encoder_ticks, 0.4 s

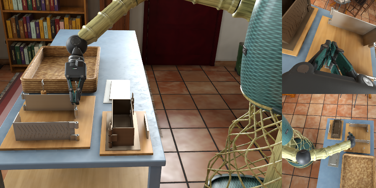R joints 104 5 47 67 -4 -43 92, 860 210 903, -13 67 -73, 98 19 0, 4. Torso joints 650. Camera 525 1208 1459, 7 -89 -45, -99 -10 4
3231,2101,2577,2814,2006,1554,3096,4,650

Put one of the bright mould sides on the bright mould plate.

3241,2102,2577,2819,2009,1552,3099,0,650
